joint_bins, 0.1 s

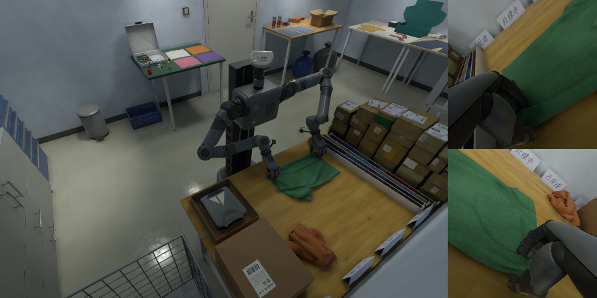R joints 12 54 -54 144 3 -89 74, 401 -120 29, 0 1 -100, 100 -4 0, 40, tips 17 18 124, 26 74 125, 6 75 125, -15 75 121. L joints 48 101 -69 136 -136 46 -109, 414 247 27, 0 0 -100, -100 3 0, 40, tips 17 -19 124, 26 -75 124, 6 -75 125, -15 -75 121. Torso joints 547. Base. Camera 1049 -859 1103, -63 38 -68, 52 85 0

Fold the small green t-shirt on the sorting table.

126 127 130 129 127 127 126 106 128 128 128 128 128 128 128 128 128 128 128 128 128 129 128 128 129 128 128 105 128 128 128 128 128 128 128 128 128 128 128 128 128 128 128 128
